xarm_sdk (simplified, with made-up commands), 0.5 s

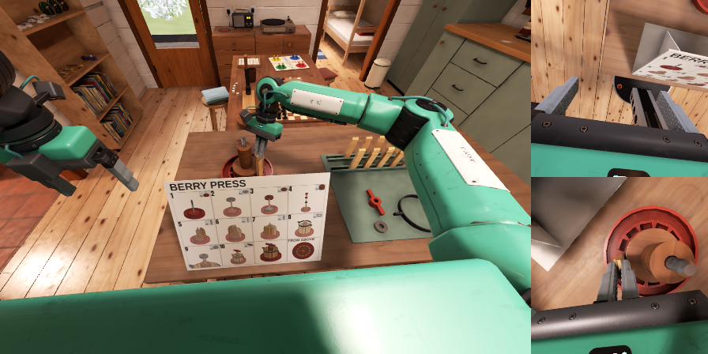R 580 -16 173, -27 21 -94, 61 79 0, 7. L 350 300 336, 0 -1 -100, 1 -100 1, 110. Base. Camera 130 -4 617, 61 -5 -79, -8 -100 0
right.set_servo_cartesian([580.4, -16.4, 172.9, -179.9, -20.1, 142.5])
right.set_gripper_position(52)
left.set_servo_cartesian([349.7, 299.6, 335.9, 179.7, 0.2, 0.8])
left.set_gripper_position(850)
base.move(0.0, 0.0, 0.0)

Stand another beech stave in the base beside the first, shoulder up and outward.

right.set_servo_cartesian([580.6, -17.3, 153.0, -180.0, -20.1, 142.5])
right.set_gripper_position(0)
left.set_servo_cartesian([349.6, 299.1, 336.1, 179.8, 0.2, 0.8])
